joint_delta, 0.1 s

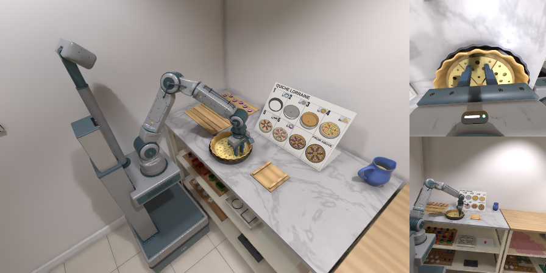R joints 4 31 -51 101 28 61 26, 433 -326 26, 1 1 -100, -100 1 -1, 30. Torso joints 376. Base. Camera -109 -882 820, 40 64 -65, 80 -60 -10

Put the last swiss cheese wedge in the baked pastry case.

R498499500502500499502501 B500500500
